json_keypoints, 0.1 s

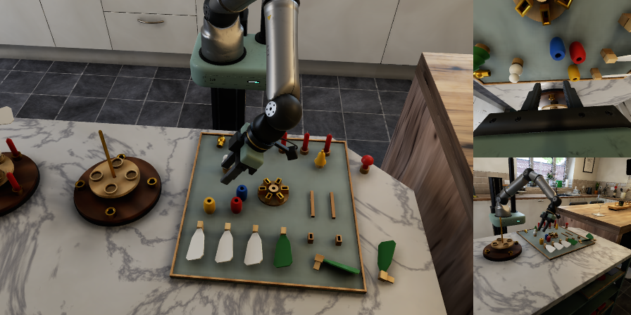R 631 79 951, 4 -54 -84, 100 8 0, 41. Base. Camera 1302 162 1699, -69 -6 -72, -9 100 0
{"arm": {"points": [626.2, 144.1, 1051.8, 601.0, 76.8, 951.0, 661.8, 81.5, 951.1]}, "base": [0.0, 0.0, 0.000]}

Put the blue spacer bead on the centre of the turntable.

{"arm": {"points": [617.0, 147.4, 1050.8, 603.3, 76.9, 950.0, 662.5, 91.5, 950.1]}, "base": [0.0, -0.1, 0.000]}
